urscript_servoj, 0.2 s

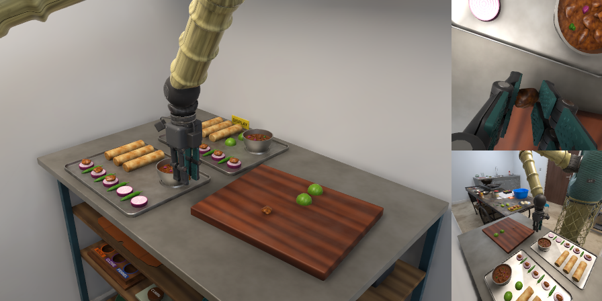R joints 115 35 29 110 -81 -41 -19, 673 -251 95, 0 0 -100, 98 -21 0, 24. Torso joints 800. Base. Camera -115 -866 639, 76 48 -43, 53 -85 0
servoj([2.0142, 0.6096, 0.4976, 1.9160, -1.4171, -0.7138, -0.3247])
rq_move(200)
set_torso([0.800])
set_base([0.000, 0.000, 0.0000])

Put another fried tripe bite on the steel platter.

servoj([2.0052, 0.5375, 0.5215, 1.9486, -1.4350, -0.6972, -0.2166])
rq_move(203)
